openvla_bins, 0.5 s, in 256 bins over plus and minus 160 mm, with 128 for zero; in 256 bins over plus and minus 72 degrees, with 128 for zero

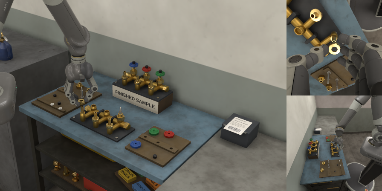R -269 12 1641, -2 88 48, -97 9 -21, 25, tips 0 -25 175, 30 18 177, 0 23 179, -30 20 177. Base. Camera 917, 2 -88 -48

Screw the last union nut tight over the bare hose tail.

131 134 127 129 104 114 16 128 128 128 128 128 128 128 128 128 128 128 128 128 128 128
